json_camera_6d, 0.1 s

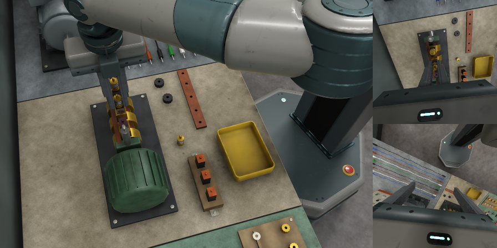R 53 -512 753, -1 53 85, 52 73 -45, 128. L -139 -49 742, -2 54 84, 96 -22 16, 16. Camera 763, 2 -53 -85
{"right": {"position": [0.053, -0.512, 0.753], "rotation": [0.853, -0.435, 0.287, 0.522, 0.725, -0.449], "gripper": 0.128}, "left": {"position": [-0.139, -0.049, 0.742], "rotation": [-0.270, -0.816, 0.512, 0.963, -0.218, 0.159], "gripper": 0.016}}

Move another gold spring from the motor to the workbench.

{"right": {"position": [0.053, -0.512, 0.753], "rotation": [0.853, -0.435, 0.288, 0.522, 0.726, -0.448], "gripper": 0.128}, "left": {"position": [-0.139, -0.049, 0.742], "rotation": [-0.269, -0.816, 0.512, 0.963, -0.218, 0.160], "gripper": 0.000}}
